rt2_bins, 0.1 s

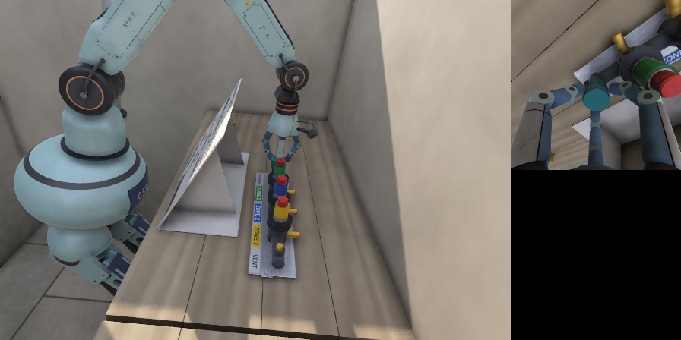R 446 60 83, 0 0 -100, -91 -42 0, 42, tips 0 -28 146, 26 16 146, -26 14 147. Base. Camera 370 -713 521, 1 85 -53, 100 4 8

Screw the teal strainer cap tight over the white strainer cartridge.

0 129 128 131 128 128 149 171 128 128 128 127 127 128 128 128 128 128 128 128
